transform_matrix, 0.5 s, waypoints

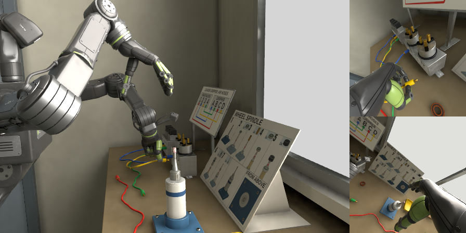R 431 -264 368, 0 0 -100, 100 0 0, 96, tips 15 -12 123, 21 106 124, 4 106 125, -13 107 122, -28 104 102. L 507 40 71, 18 -11 -98, -12 -99 9, 1, tips 18 -36 106, 19 -58 108, 7 -45 63, -10 -42 56, -22 -42 51. Base. Camera 352 -1050 418, 19 97 -15, 98 -20 -3
right matrix: 0.001 1.000 -0.001 0.431 1.000 -0.001 0.000 -0.264 0.000 -0.001 -1.000 0.368; gripper: 0.096; thumb: 0.015 -0.012 0.123; index: 0.021 0.106 0.124; middle: 0.004 0.106 0.125; ring: -0.013 0.107 0.122; little: -0.028 0.104 0.102
left matrix: 0.977 -0.120 0.176 0.507 -0.101 -0.989 -0.112 0.040 0.187 0.092 -0.978 0.071; gripper: 0.001; thumb: 0.018 -0.036 0.106; index: 0.019 -0.058 0.108; middle: 0.007 -0.045 0.063; ring: -0.010 -0.042 0.056; little: -0.022 -0.042 0.051
base: 0.000 0.000 0.000

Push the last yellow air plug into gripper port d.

right matrix: 0.002 1.000 -0.002 0.431 1.000 -0.002 0.000 -0.264 0.000 -0.002 -1.000 0.368
left matrix: 0.981 0.040 0.192 0.536 0.053 -0.997 -0.063 0.072 0.188 0.072 -0.979 0.039; gripper: 0.000; thumb: 0.019 -0.043 0.103; index: 0.020 -0.049 0.103; ring: -0.010 -0.043 0.055; little: -0.021 -0.042 0.051
